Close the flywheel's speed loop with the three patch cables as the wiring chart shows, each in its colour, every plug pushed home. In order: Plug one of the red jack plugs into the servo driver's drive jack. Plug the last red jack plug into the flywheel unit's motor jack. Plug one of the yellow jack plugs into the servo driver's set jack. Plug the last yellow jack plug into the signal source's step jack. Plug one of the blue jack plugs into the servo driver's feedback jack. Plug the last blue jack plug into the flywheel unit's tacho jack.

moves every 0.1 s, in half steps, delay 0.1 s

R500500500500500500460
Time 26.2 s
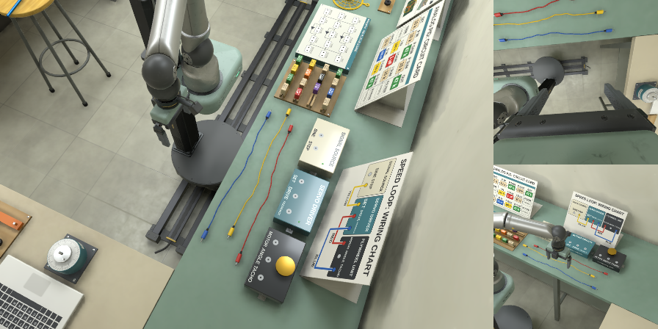C564 R452718386500600500458500409110e459653476

R503502502502502501460
R511506505502504501460
R526516512506510502460
R538526519510518504462
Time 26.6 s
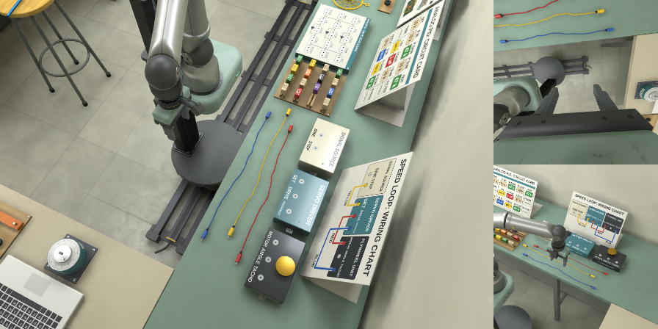C564 R455719388500600502455502411038e459653476

R553536524511524505500
R565542532513528506500
R572546536516532505500
R575548535516532505500
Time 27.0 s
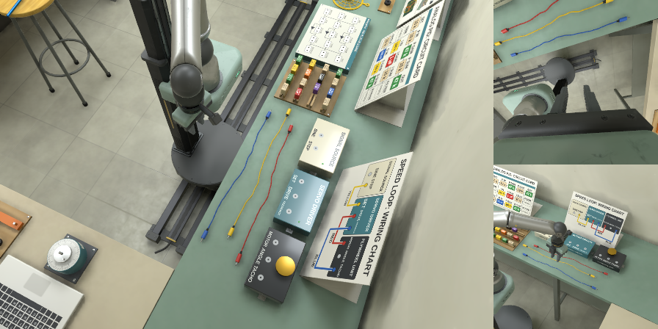C564 R466727393497599511440507421030e461653476

R573548534516532505500
R573548534516532505500
R576548534516530505500
R575546535516530505500
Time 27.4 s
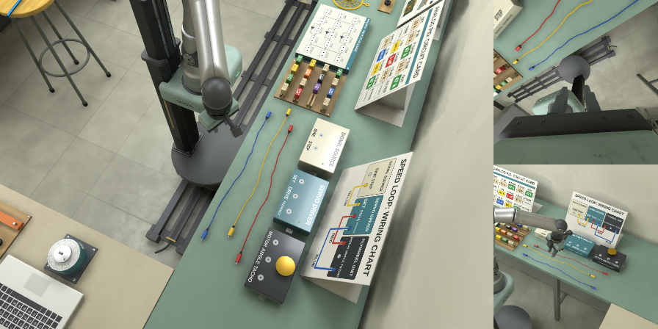C564 R483738401497597524422512439030e468654473

R575546535516532505500
R573548534516532505500
R576548534516532505500
R576546534516532505500
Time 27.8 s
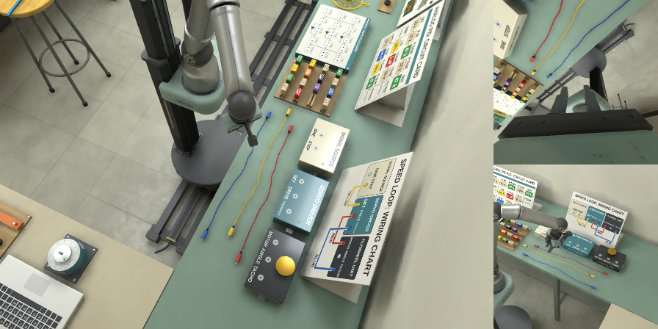C564 R499748409499593536409514461030e479657469

R576546534516532505500
R576548534516532505500
R576548534516530505500e557526489
R576546534516532505500e559528490
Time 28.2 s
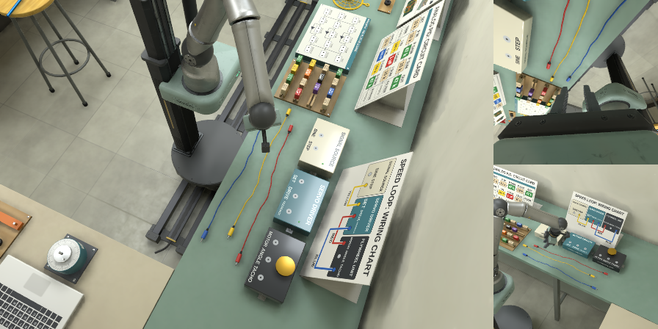C564 R518760417506588548401512489030e494663465

R577546532516532505500
R574548533516532505500
R566550527516532505500
R553552521516532505500
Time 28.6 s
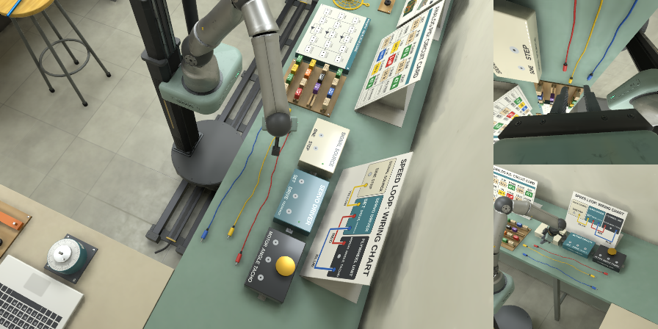C564 R533769424513583555401507512030e502668463

R535550515514528504500
R521546508511526505500
R510536504508520503500
R502524501506512502500
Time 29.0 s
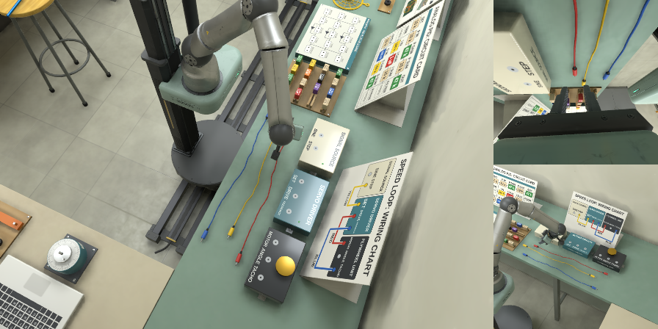C564 R540780427521578559405501533030e510675459

R500512500
R500506500500502500500
hold
hold
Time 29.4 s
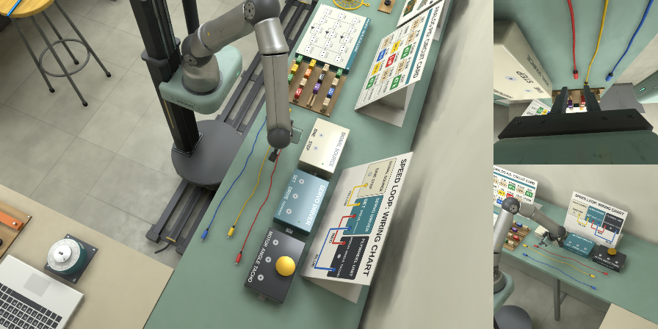C564 R540783427523577560407500536030e512677457

R500500500
R501504503
R503512507
R504522512
R505530518
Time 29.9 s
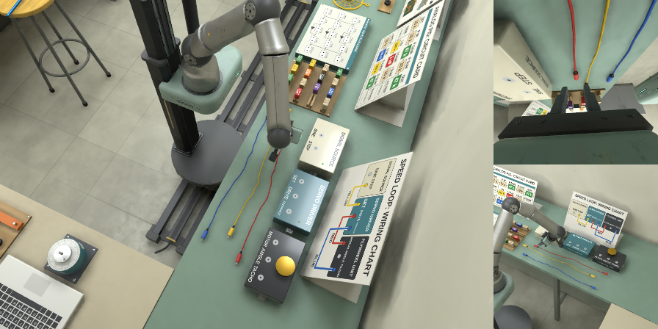C564 R540784428523577560407500536030e512677457

R508538521500502500500
R510540525
R508538524e521518504
R508532521
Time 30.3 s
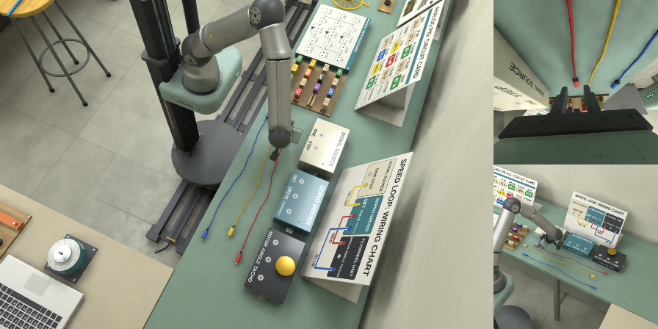C564 R542793433524576560407500537030e515680457

R508526517
R506518513
R504512509
R501508506
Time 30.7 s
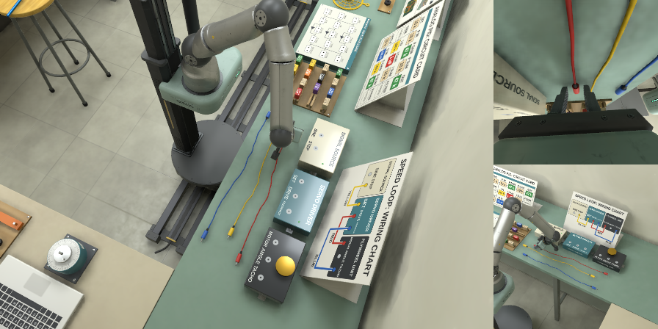C564 R543798436524577560407500537030e518683457

R501504503
hold
R500500500500500500470
hold
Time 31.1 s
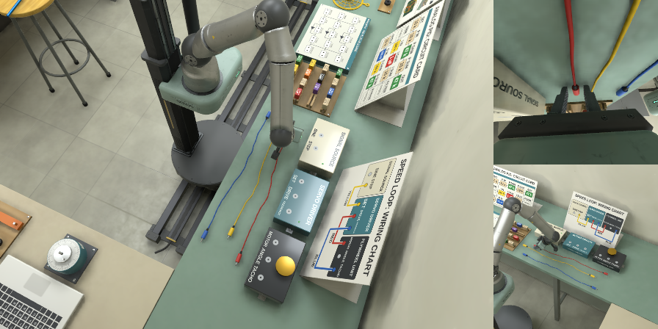C564 R543799437524577560407500537018e519683457

hold
hold
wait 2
R500492500498498499500
R501484498496496500500
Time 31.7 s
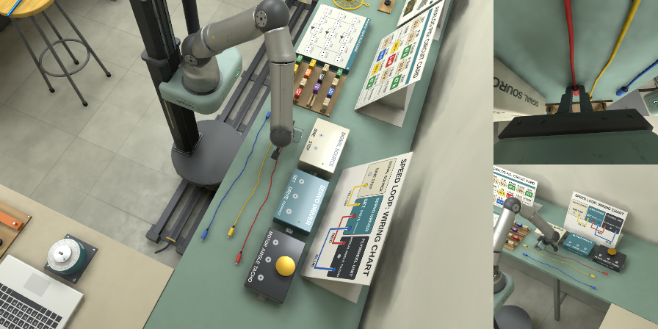C564 R543798437524577560407500537012e519683457

R499474497490494496500
R499464494487490494500
R496456488481486493500
R496454481477484492500
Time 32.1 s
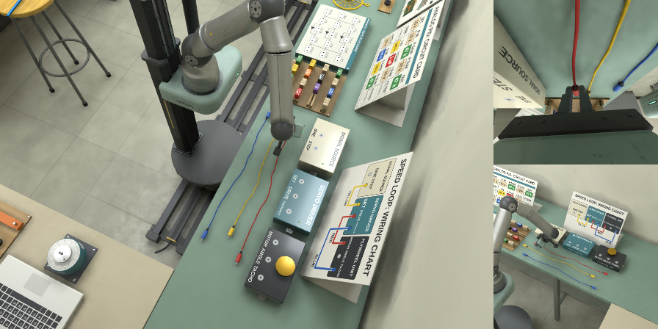C564 R543792436523581554405506531012e515678461

R494454475475482491500
R495456471476480489500
R493460467473480490500
R490466460471480489500
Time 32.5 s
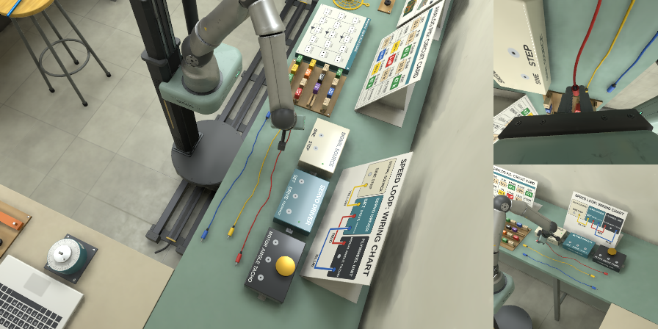C564 R542782430523588542403518515012e506670467

R488476455473480490500
R488482448473480490500
R489486443471480489500
R487488442471480489500e486492500
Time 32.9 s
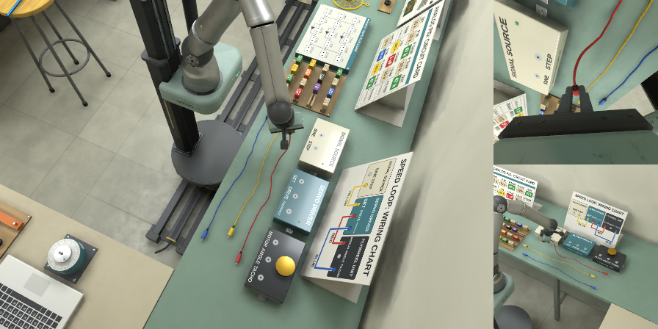C564 R540777419525593526404527495012e499665469

R489490443471478489500
R489490443471478489500
R487488442471480489500
R487486442471480489500
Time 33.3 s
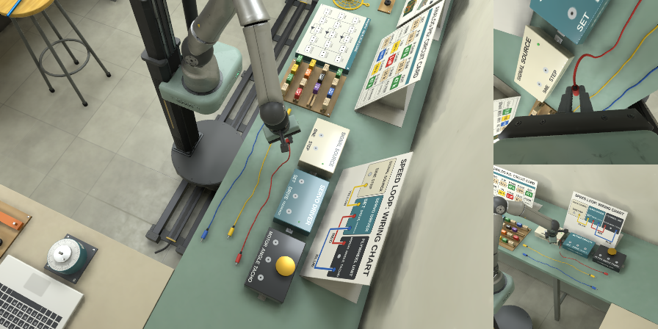C564 R537774407530595510409532473012e496663468

R489486443471480489500
R489488443473480490500
R489488443471480489500
R489488443473480487500
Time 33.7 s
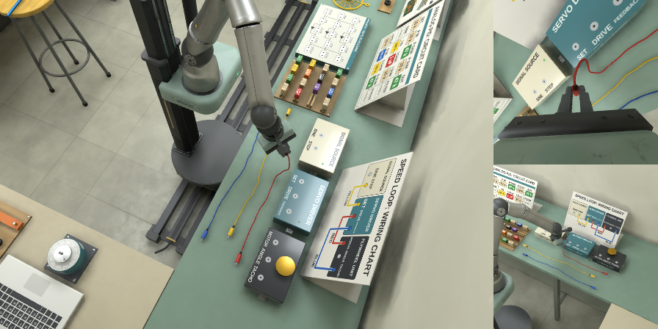C564 R534771394537593496418531452012e491662465

R494490446473480487500
R503496447471480489500
R509502451471480489500
R514506455471480489500
